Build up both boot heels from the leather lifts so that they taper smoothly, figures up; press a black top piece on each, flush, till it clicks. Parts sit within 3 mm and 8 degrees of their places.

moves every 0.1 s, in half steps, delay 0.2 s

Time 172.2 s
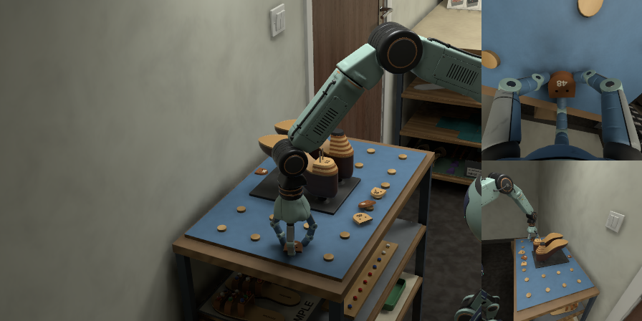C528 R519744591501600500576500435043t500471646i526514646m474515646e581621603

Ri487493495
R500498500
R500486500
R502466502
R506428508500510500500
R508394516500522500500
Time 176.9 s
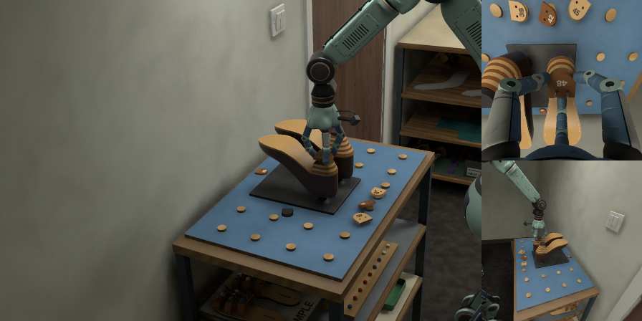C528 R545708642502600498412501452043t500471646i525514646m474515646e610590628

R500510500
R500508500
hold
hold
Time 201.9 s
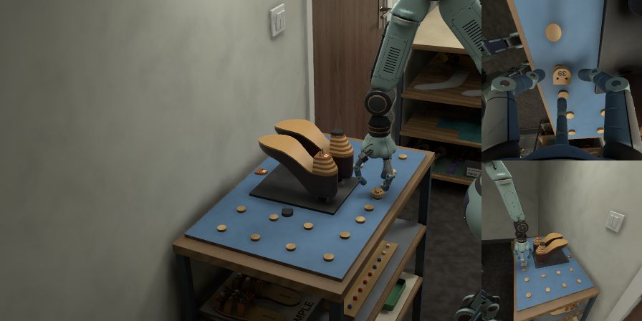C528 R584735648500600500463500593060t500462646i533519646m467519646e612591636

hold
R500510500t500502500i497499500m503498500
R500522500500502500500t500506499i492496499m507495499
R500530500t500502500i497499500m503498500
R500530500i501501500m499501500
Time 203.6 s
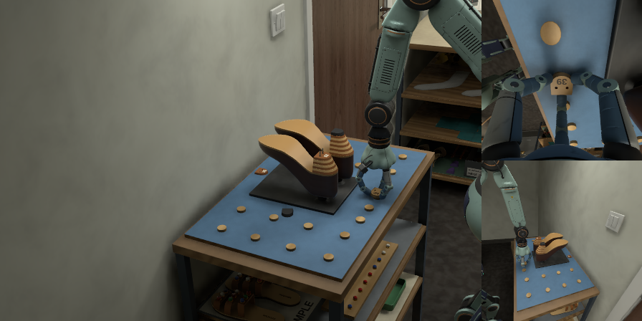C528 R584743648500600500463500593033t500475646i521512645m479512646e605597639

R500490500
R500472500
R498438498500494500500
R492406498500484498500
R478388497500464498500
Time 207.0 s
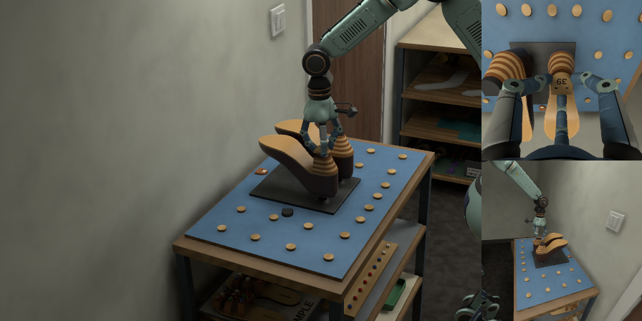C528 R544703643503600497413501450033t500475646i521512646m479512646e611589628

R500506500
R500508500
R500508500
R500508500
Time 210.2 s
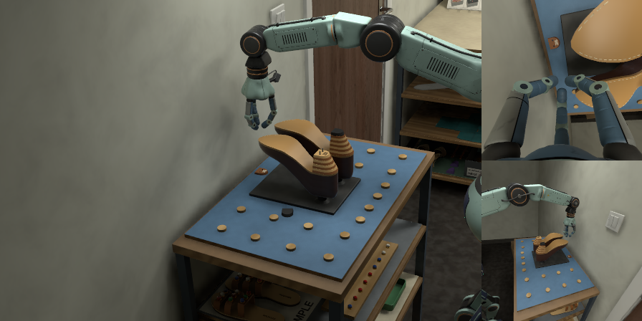C528 R501702684497600502539503408014t500485647i513507646m487508647e582634648

R496616502
R498598500
R498562502
R498532500
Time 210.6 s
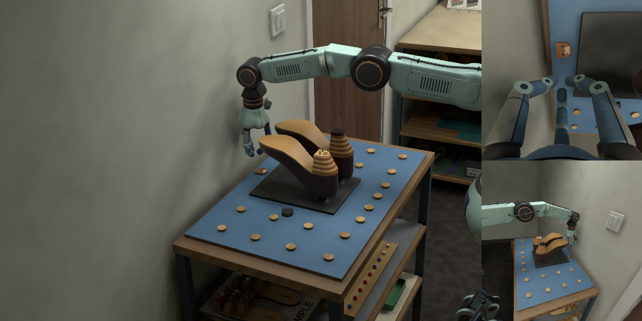C528 R497727687496600503549504413014t500485647i513507646m487508647e578652650

R500512500
hold
hold
hold
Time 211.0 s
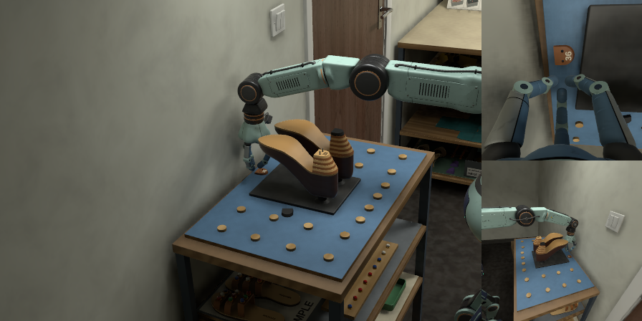C528 R497736687496600503549505413014t500485647i513507646m487508647e578657650

R502510502
R504522504
R502530504
R500530502
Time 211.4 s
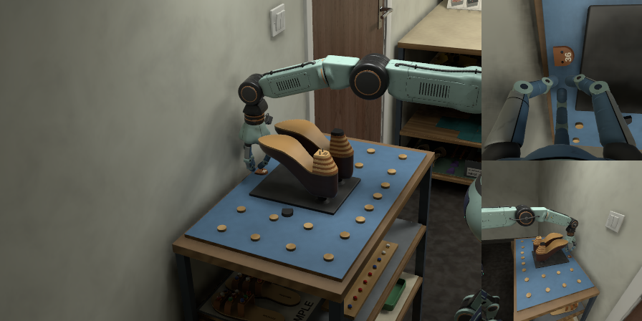C528 R498737688496600503549505413014t500485647i513507646m487508647e578656651

R500524500
R500516502
R500508504
R504502508
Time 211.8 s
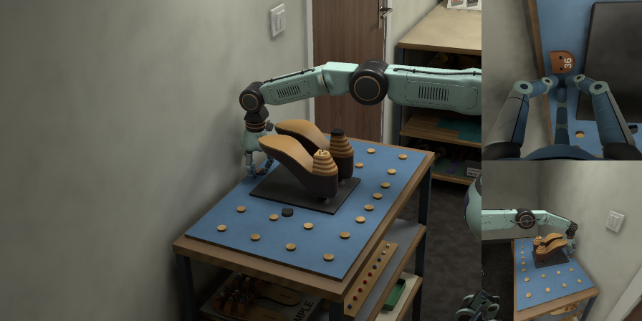C528 R498743688496600503549505413014t500485647i513507646m487508647e578660651

R508500516
R515500524
R519500529
R519498533
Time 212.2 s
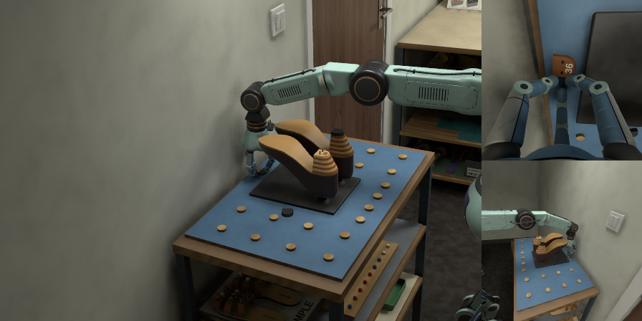C528 R499744691496600503549505413014t500485647i513507646m487508647e578661652

R521500533
R521500533
R521500533
R521500533
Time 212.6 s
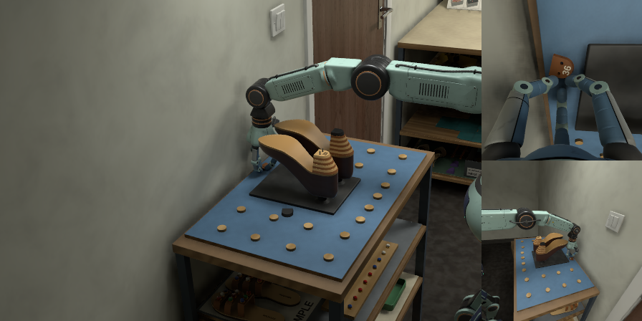C528 R503744698496600503549505413014t500485647i513507646m487508647e580659656

R519500533
R519500533
R521500533
R521500533
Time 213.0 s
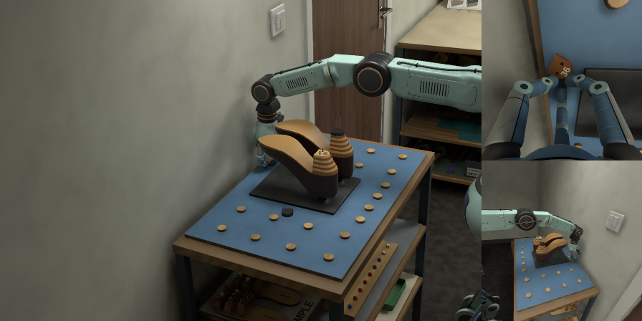C528 R508743705496600503549505413014t500485647i513507646m487508647e582658660

R519500531
R517500528
R511500520
R506498512
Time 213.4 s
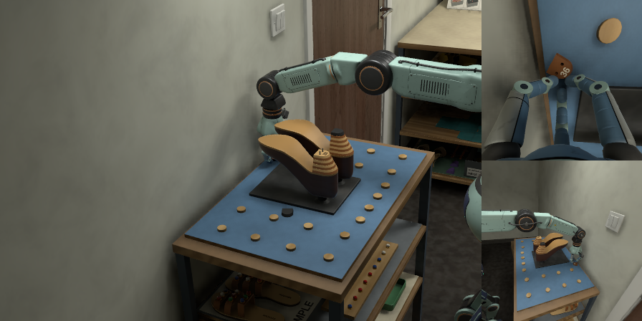C528 R512743712496600503549505413014t500485647i513507646m487508647e584659663

R502492504
R500484500t500494500i505503500m495503500
R500474500t500485500i513507500m487507500
R500466500500504502500t500487500
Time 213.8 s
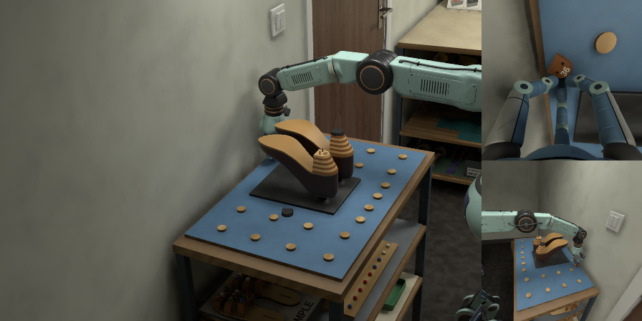C528 R513742714496600503549505413016t500484647i514508646m486508647e585658665

R502466502502520506500
R504474502502538510500m497502500
R506484506500560516500
R508494510499576522500
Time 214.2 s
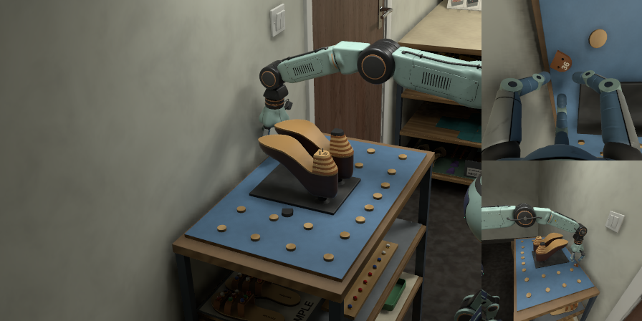C528 R513736714493600504539507408042t500471647i525514646m475514647e586651664

R510498512497586526500
R512500512493586526500
R512500514489584528500
R512502514487582530500
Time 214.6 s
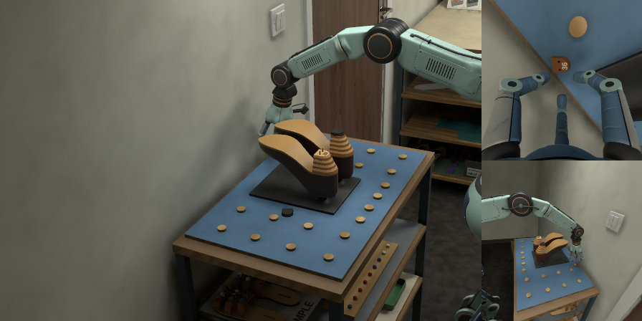C528 R515734717481598510482507402043t500471647i526515646m475515647e590637664

R510500510487578528500
R508500508485570526500
R504500504489550520500
R502500502494528512500
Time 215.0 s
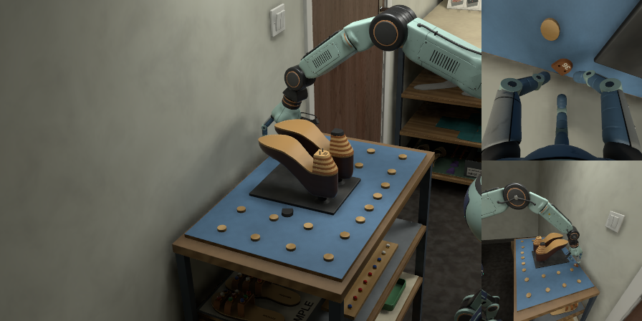C528 R517734719468593517430489429043t500471647i526515646m475515647e594629664

hold
R500500502498502502500
hold
hold
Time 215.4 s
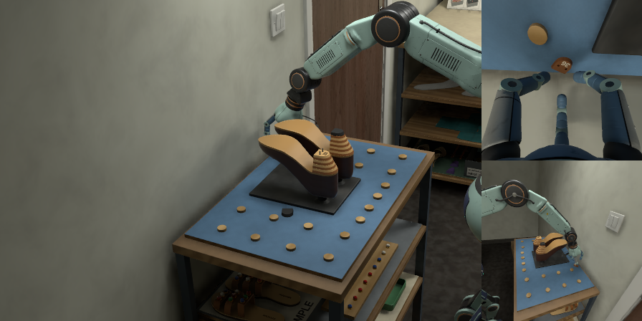C528 R517734720464591519419480444043t500471647i526515646m475515647e595626664

R500490498
R500480498502498498500
R500484500506488494500
R498494500512474490500
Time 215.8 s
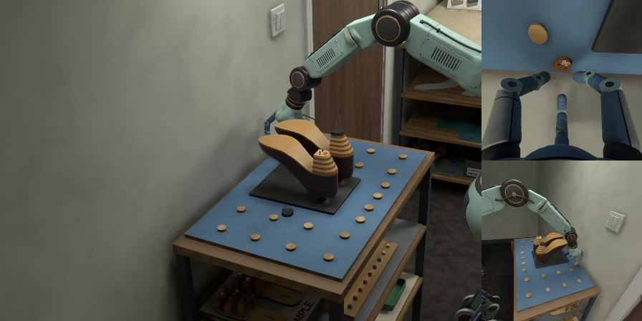C528 R517733720464591519420480444043t500471647i526515646m475515647e595626664

R496500500519454481500
R496500500525438475500
R496500500527430471500
R494498502527428471500
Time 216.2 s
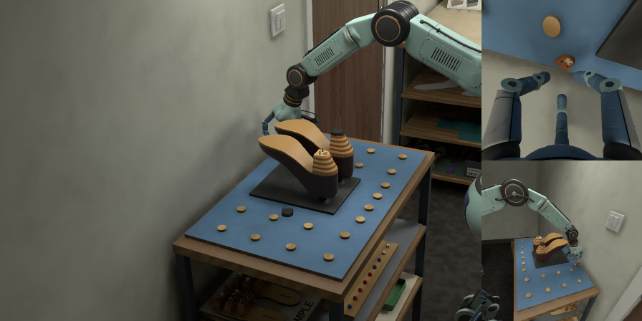C528 R517732720469593520436495424043t500471647i526515646m475515647e595626663

R494500502527424469500
R494502502525424467500
R496500500521426467500
R496500500519430469500
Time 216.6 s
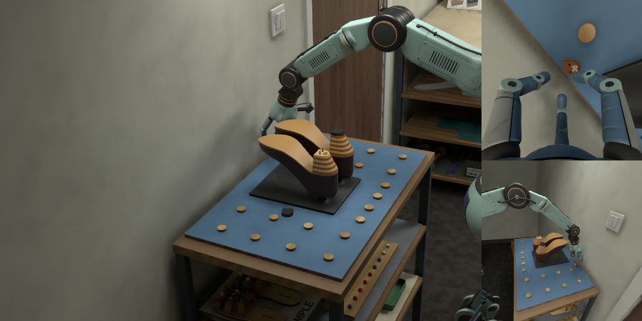C528 R516732720478595524495524403043t500471647i526514646m475515647e591630661

R496500500515444476500
R498504500509458482500
R500514500506478490500
R500520500502492496500
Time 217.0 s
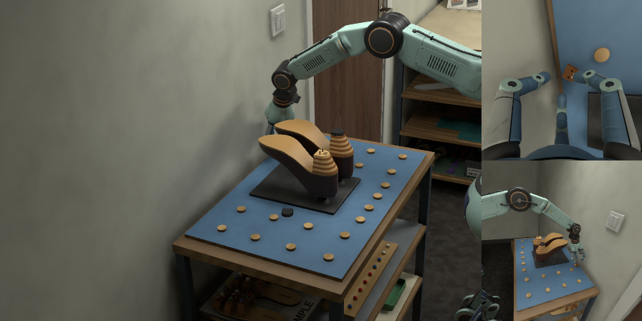C528 R515732720485595527538531413043t500471647i526514646m475515647e590632661

R500514500
hold
hold
R498512504
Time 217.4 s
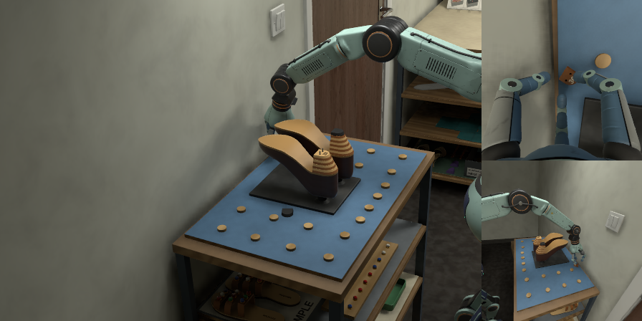C528 R515735721486595527545530416043t500471647i526514646m475515647e589635661

R498522508
R496532510
R494530510
R496526506
